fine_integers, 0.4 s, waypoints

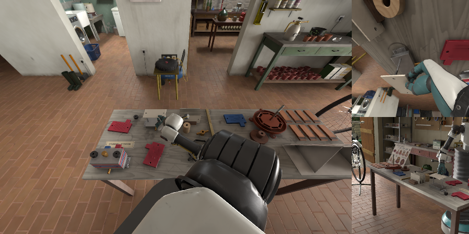R 457 -396 124, 95 -27 -15, -10 19 -98, 0, tips 15 39 124, 25 52 126, 7 54 126, -10 43 56, -22 42 51. Base. Head -50 49. Camera 41 -65 729, 42 -51 -75, -77 -64 0
45744,-39604,12435,-10163,15903,-12134,0,1527,3904,12423,2480,5169,12586,704,5426,12559,-990,4300,5625,-2176,4164,5139,0,0,0,-8773,8498

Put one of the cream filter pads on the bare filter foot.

45719,-39599,11467,-10173,15909,-12114,0,1905,5612,11758,2094,4148,12176,606,4675,12201,-1001,4326,5613,-2112,4075,5219,3,-4,1,-8762,8500
